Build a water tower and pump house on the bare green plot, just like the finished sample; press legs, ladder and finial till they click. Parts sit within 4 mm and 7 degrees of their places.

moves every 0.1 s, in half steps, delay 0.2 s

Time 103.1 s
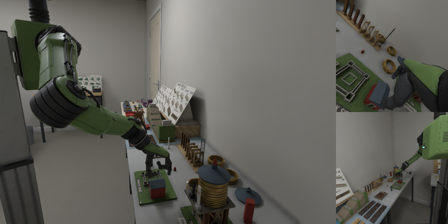C515 R497603406510598484597494523034t515513625i515580626m506543574r490540566e440524348

R595488521505524487500t500509500i500494500
R591488521505520489500t500500499i500497499
R580490516503518493500t500505499i500492498m500500499r500500498
R563492511502514494500t500500499i500498500m500500501r500499500
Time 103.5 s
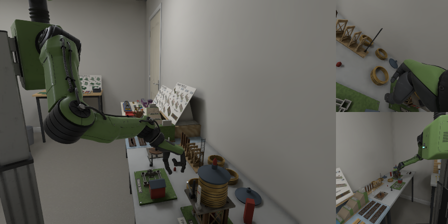C515 R516601411516598486599484506017t515524625i515570626m506543574r490540566e441539360

R543494507502508496500t500505500i500496500m500500499r500500499
R521494502501504498500t501507499i501494499m500500497r500500497
R507496499t500500501i500502500m500501501r500500501
Rr500500502
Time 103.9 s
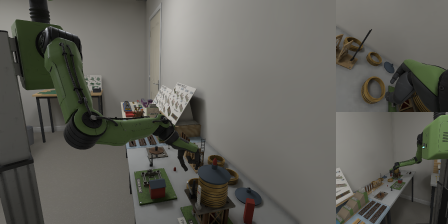C515 R528600413517597486598482497010t516528624i516563625m506543572r490540564e444544367

Ri499505501m500500502
B500500501
B500500508
B500500523
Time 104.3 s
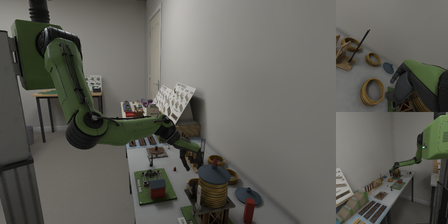C515 R528600413518597486598482497015t515526625i515568625m506544574r490540566e444544367

R500498504 B500500540
B500500554
B500500563
R501500503 B500500569
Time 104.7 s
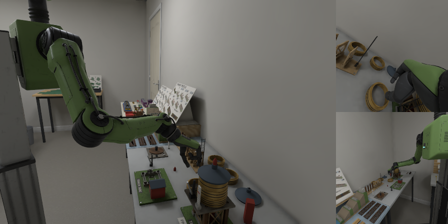C515 R529600427519597487598482505015t515526625i515568625m506543574r490540566e451544376

R499500502 B500500571
B500500569
B500500562
B500500551
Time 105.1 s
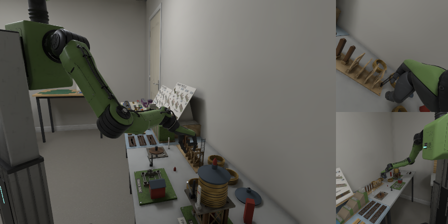C515 R527600465521597492595482527015t515526625i515568625m506543574r490540566e461544395

B500500536
R500500497 B500500520
hold
R502500496
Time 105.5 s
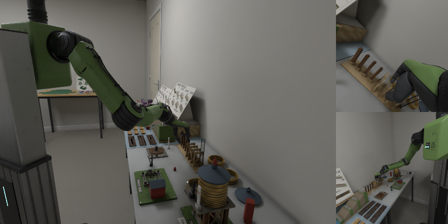C515 R522600483522597494591482537015t515526625i515568625m506543574r490540566e465544407

R500500497
hold
hold
R498492521503502500500
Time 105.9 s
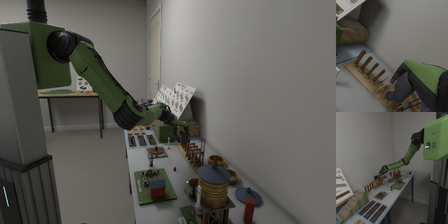C515 R522600483522597494591482538015t515526625i515568625m506543574r490540566e465544406

R498484542507504502500
R500480568510508505500
R504478586510510507500
R509486598509508510500
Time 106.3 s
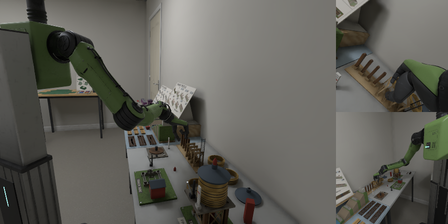C515 R522598489521598497592482535015t515526625i515568625m506543574r490540566e464548413

R514498601509508513500
R516510594508506514500
R514514583508504514500
R509512563505504512500
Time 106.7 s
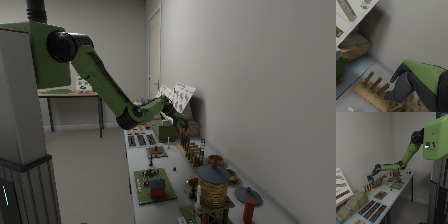C515 R524596510512599503595488528015t515526625i515568625m506543574r490540566e462554437

R507508543504502507500
R503504521503500503500
hold
hold
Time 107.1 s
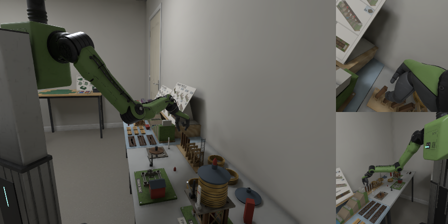C515 R525599522504600506596495526015t515526625i515568625m506543574r490540566e461553449

R501512499500500500500
R503524500500500503500
R501534501
R500536500503500503500
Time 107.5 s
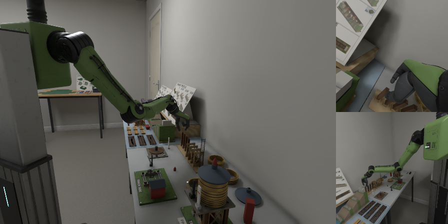C515 R526601522503600506596495526015t515526625i515568625m506543574r490540566e461553450

R499534499
R500528497503500500500
R499516499
hold
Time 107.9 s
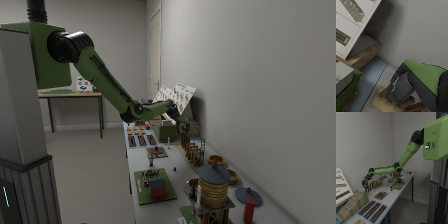C515 R526608522502600507596496526015t515526625i515568625m506543574r490540566e459554450

R500500500500500500500
hold
Rt500506500i500496500
Rt500507500i500495500
Rt500506500i500495500
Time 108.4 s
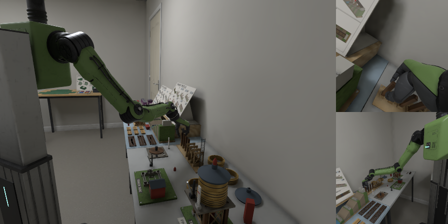C515 R526609522502600508596496526013t515527625i515567626m506543574r490540566e459554450

Rt500505500i501495500
Rt500505500i501495500
Rt499505500i500494500
Rt500505500i500494500
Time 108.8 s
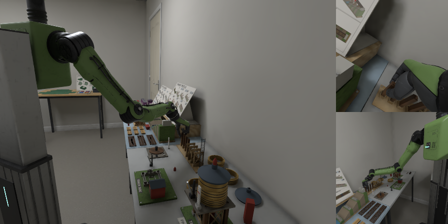C515 R526609522502600508596496526002t515535625i516560626m506543574r490540566e459554450

Rt500504498i500496498
Rt501509497i501492497m500500497r500500497
Rt501509496i501492496
Rt501510497i501491497m500500497r500500497
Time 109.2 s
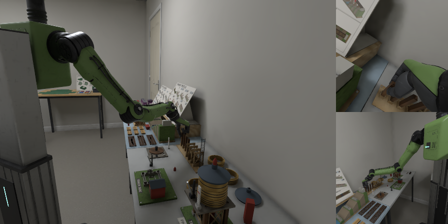C515 R526609522502600508596496526000t515536625i516559626m506543573r490540565e459554450

Rm500500497r500500497
Rm500500497
Rm500500497r500500497
hold
Rm500500497r500501497
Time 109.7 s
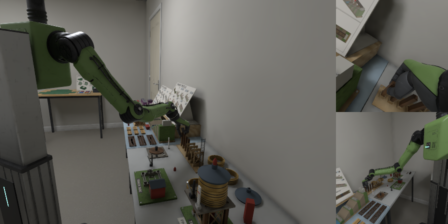C515 R526609522502600508596496526000t515536624i516559625m506544568r490540560e459554450

hold
Rm500500497r500501498
R499498501
hold
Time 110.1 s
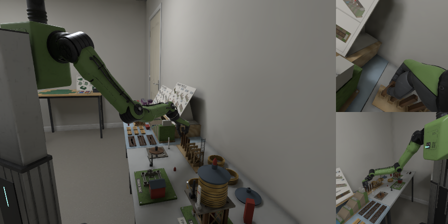C515 R526609522502600508596496526000t515536624i516559625m507544565r490541557e459554450

Rm500501498r500501499
hold
hold
R500488500
R499474501499500499500
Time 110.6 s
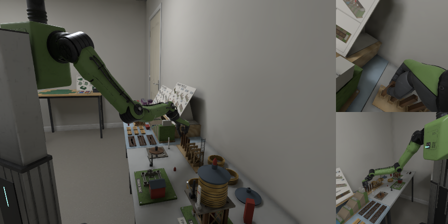C515 R526609522502600508596496526000t515536624i516559625m507545563r490542556e459554450

R499466501
R497468500499500499500
R496472496500500497500
R489478491
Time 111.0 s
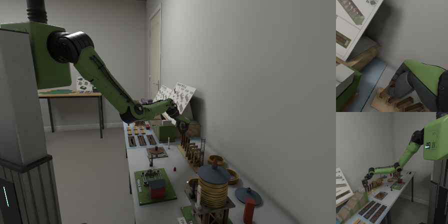C515 R525603522503600507596495526000t515536624i516559625m507545563r490543556e460554449

R478484479502498496500
R466490466505496493500
R451496447506494492500
R442500431506492492500
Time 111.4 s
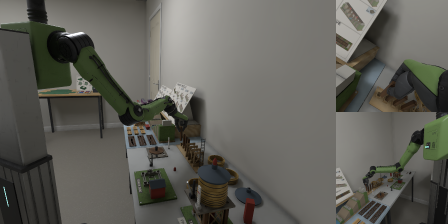C515 R520599517507599510596490528000t515536624i516559625m507545562r490543556e459556441

R438504418507492493500
R436504415506490495500
R436506415503488497500
R437506417501486501500
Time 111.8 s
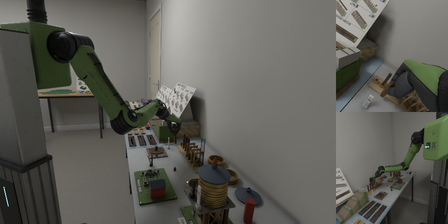C515 R509599502511598514593485533000t515536624i516559625m507545562r490542556e458554415

R436506415498486504500
R434506417495486507500
R438508424491486508500
R445510434490488509500
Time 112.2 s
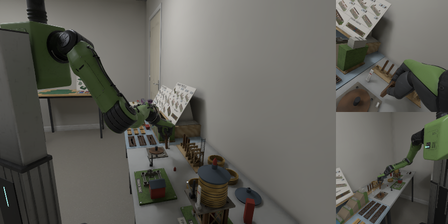C515 R494600482507599514589487543000t515536624i516559625m507545562r490542556e461540393

R455510449491492508500
R467508465493494507500
R482504481
hold
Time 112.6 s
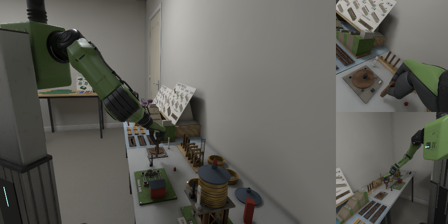C515 R486601472502600509587494549000t515536624i516559625m507545562r490542556e465529386

R497502497
hold
B500500499
B500500489
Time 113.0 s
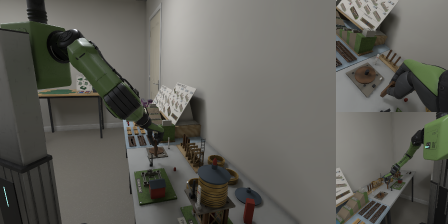C515 R486602472501600508587495549000t515536624i516559625m507545562r490542556e465528385

B500500472
R500500497 B500500453
B500500443
B500500441
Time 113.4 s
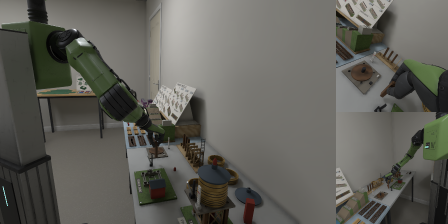C515 R488602463502600508590495543000t515536624i516559625m507545562r490543556e461528378

R500498500 B500500448
B500500463
B500500483
R499500504
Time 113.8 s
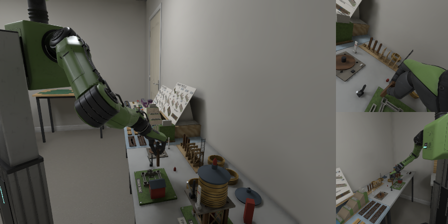C515 R490602443503600508596495529000t515536624i516559625m507545562r490543556e452527364

hold
hold
R500500500
hold
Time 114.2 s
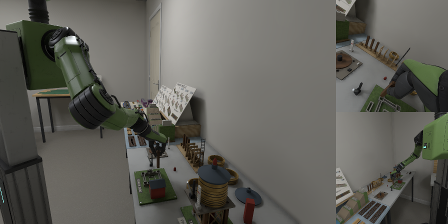C515 R491602443503600508596495528000t515536624i516559625m507545562r490543556e451528364

hold
R501500496500502500500
R502502489499506502500
R501508488499506502500
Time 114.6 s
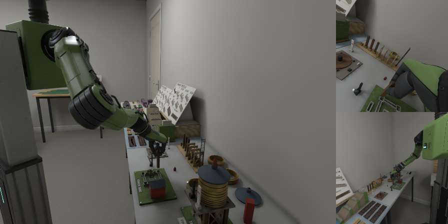C515 R491602442503600508596495527000t515536624i516559625m507545562r490542556e451528364

R501512491499504502500
R501512496
R501512498
R500512500
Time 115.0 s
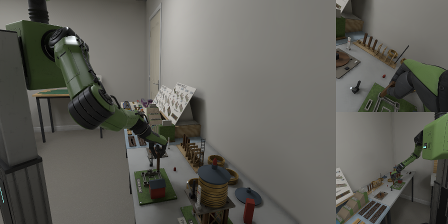C515 R491604441502600507597496525000t515536624i516559625m507545562r490543556e450529363

R500512500502500501500
R500512500
R500512500
R499510502
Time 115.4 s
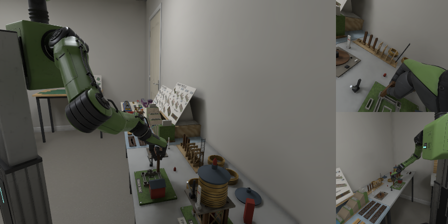C515 R491607441502600508597497525000t515536624i516559625m507545562r490543556e448531364

R501510503
hold
R500502500
hold
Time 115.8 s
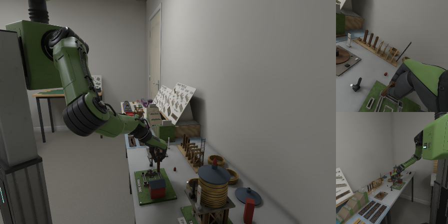C515 R491608441501600508597497525000t515536624i516559625m507545562r490542556e446534365

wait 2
Rt501507498i501493498
Rt500502499i500498499
R500502500500500500500t500499500i500501500
Rt500498500i500502500
R500500500t500497500i499503500
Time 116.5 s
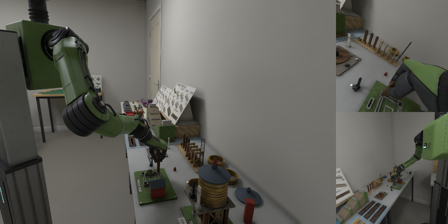C515 R491608441501600508597497525002t515535624i516560625m507545562r490542556e446534364

Rt500496500i499504500
Rt500494500i499504500m500499505r500499504
Ri500503500r500499505
Ri500501500m500499508r500499505
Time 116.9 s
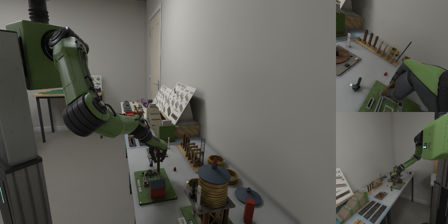C515 R491609441501600508597497525008t515531624i515564626m507544564r490542557e446533364

Rr500499505
R500498500m500501504r500499505
R500488500m500500502
R499476502m499500502
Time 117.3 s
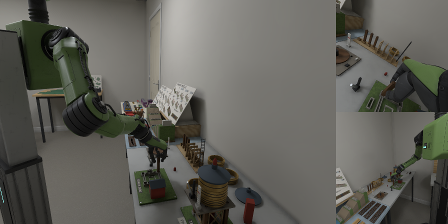C515 R491609441501600508597497525011t515528624i515566626m507543571r490541563e446533364

R499470502499500497500m499500502
R500470500
R498466499497500498500
R497462501496500495500
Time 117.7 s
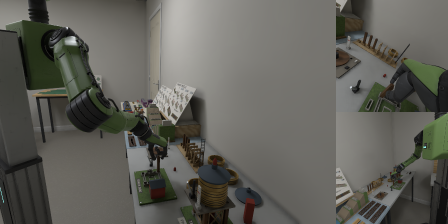C515 R491603441503600508597496525011t515528624i515565626m506543574r490540566e451527363

R502466501496500495500
R506474502496502495500
R519484504497504493500
R534492506500506493500
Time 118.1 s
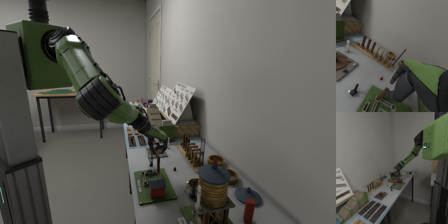C515 R492596441505600505597494525011t515528624i515565626m506543574r490540566e458520364

R555500511500510490500
R574504516498514489500
R587508521498516489500
R595510524497516491500
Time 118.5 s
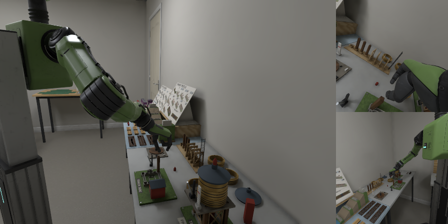C515 R501595442512599504597488519011t515528624i515565626m506543574r490540566e456528367

R591510523496514492500
R580508521496510495500
R562506516498506496500
R544504510499504497500
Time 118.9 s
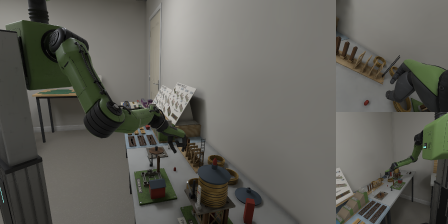C515 R519598447518598499598483509011t515528624i515565626m506543574r490540566e455543380

R524500504
hold
hold
hold
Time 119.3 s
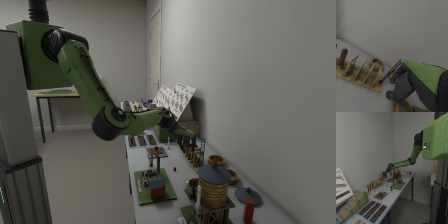C515 R527599449519598498598482506011t515528624i515565626m506543574r490540566e456545385

hold
hold
B500500505
B500500519
B500500538
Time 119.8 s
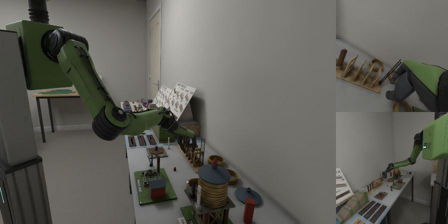C515 R527599449519598499598481507011t515528624i515565626m506543574r490540566e456545385

R499500504 B500500552
B500500557
B500500553
R500498500 B500500540
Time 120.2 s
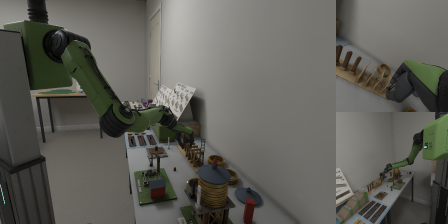C515 R525599468519598501597481518011t515528624i515565626m506543574r490540566e462545398

B500500521
R500500497
R500500494
R500500497
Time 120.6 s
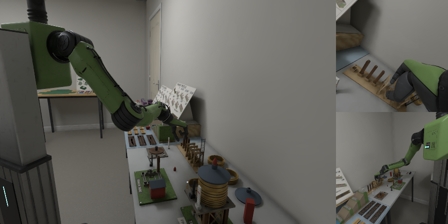C515 R520599484519598502594481527011t515528624i515565626m506543574r490540566e464545406

hold
hold
R501492524497496500500t501499500i500501500
R504486548494494500500t501498500i500502500
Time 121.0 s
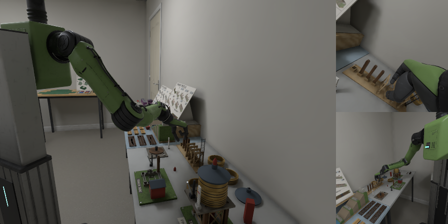C515 R521599483519598503594481527011t515528624i515565626m506543574r490540566e464545405

R512486577490490501500t500498500
R520490594486486505500
R523498600484484507500
R523506591486482508500
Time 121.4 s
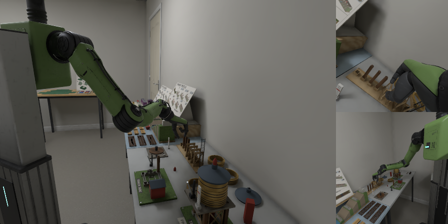C515 R522597495518598498593484533014t515526624i515567626m506544574r490540566e462552422

R519512570490484507500
R514510547493488504500
R507506521
hold
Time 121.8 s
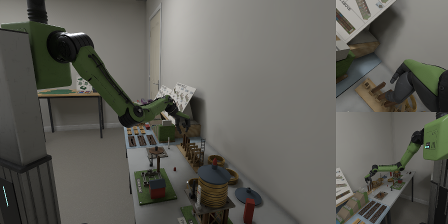C515 R527598512513599490589492545014t515526624i515567626m506544574r490540566e461554442

hold
hold
R501504499501506501500
R504508499504510504500
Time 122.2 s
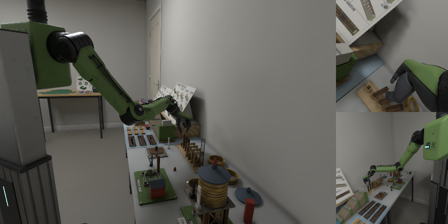C515 R527599514513599490588493547014t515526624i515567626m506544574r490540566e461554443

R503512500504508504500
R503516500503504503500
R501526499503502503500
R501536499
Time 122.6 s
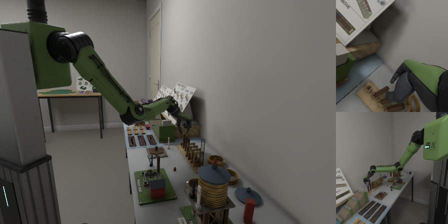C515 R528601514510599491591494542014t515526624i515567626m506544574r490540566e461554444

R499536499503500503500
R500530500
R500518500503500500500
hold
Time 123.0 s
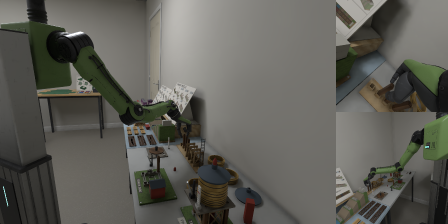C515 R528608514508599493591495541014t515526624i515567626m506544574r490540566e460554445

hold
hold
Rt500506500i500494500
hold
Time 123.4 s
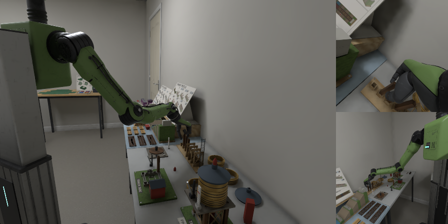C515 R528609514508600494591495541014t515526624i515567626m506544574r490540566e460555445

Rt500505500i500494500
Rt500504500i501494500
Rt500504500i501494500
Rt500504500i501494500
